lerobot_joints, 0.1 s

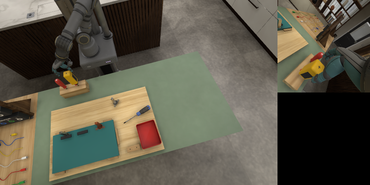R joints 80 -36 57 126 -4 58 65, 339 -130 1100, 0 0 -100, 3 -100 0, 69, tips 13 -2 105, 18 80 106, 4 79 105. Torso joints 583. Base. Camera 920 246 1774, -43 4 -90, 25 96 -8
{"j1.pos": 79.8, "j2.pos": -36.2, "j3.pos": 56.8, "j4.pos": 126.1, "j5.pos": -3.5, "j6.pos": 58.2, "j7.pos": 65.5, "grip.pos": 85, "thumb_x.pos": 12.5, "thumb_y.pos": -1.6, "thumb_z.pos": 104.8, "index_x.pos": 18.1, "index_y.pos": 80.3, "index_z.pos": 105.8, "middle_x.pos": 3.6, "middle_y.pos": 78.9, "middle_z.pos": 105.3, "t1.pos": 582.7, "forward.pos": 0.0, "left.pos": 0.0, "turn_left.pos": 0.0}

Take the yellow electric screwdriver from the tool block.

{"j1.pos": 81.5, "j2.pos": -36.5, "j3.pos": 61.2, "j4.pos": 130.2, "j5.pos": -2.8, "j6.pos": 53.8, "j7.pos": 70.0, "grip.pos": 76, "thumb_x.pos": 13.2, "thumb_y.pos": 1.8, "thumb_z.pos": 104.8, "index_x.pos": 18.1, "index_y.pos": 77.9, "index_z.pos": 105.7, "middle_x.pos": 3.6, "middle_y.pos": 73.8, "middle_z.pos": 105.3, "t1.pos": 582.6, "forward.pos": 0.0, "left.pos": 0.2, "turn_left.pos": 0.0}
